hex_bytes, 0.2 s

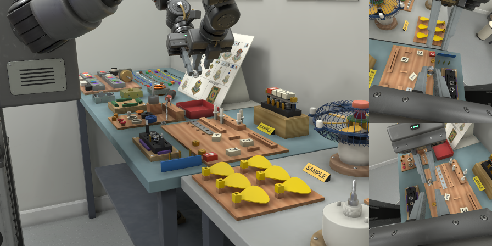R 39 183 1175, -21 71 68, 96 0 29, 21. L 22 209 1234, 21 71 -68, -96 0 -29, 16. Base. Camera 1274, -1 28 96, 100 3 0

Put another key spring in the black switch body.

7FE7FE7E8800800800CFC800800800800800800FFF800800800
